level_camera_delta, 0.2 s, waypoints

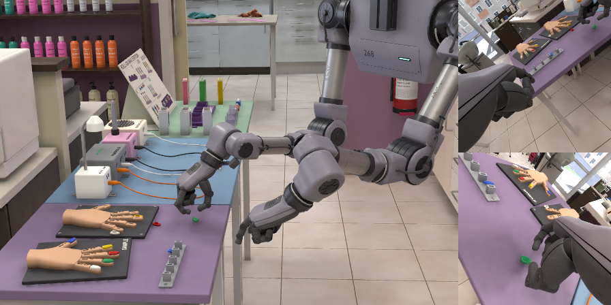R -113 714 1737, -1 100 -1, -92 -1 -39, 11, tips 15 28 108, 22 65 109, 5 43 74, -11 40 66, -27 37 59. L 64 644 1361, -6 99 10, 97 8 -22, 0, tips 27 -83 88, 26 -110 121, 5 -41 64, -11 -37 59, -27 -37 55. Base. Camera 739, -1 30 95, 100 2 0

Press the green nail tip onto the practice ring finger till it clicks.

R500513498501498500497t501501500i500499500m500500500r500500500l500500500 L500500500t500500500i500499500m500501500r500500500l500500500 B500500500
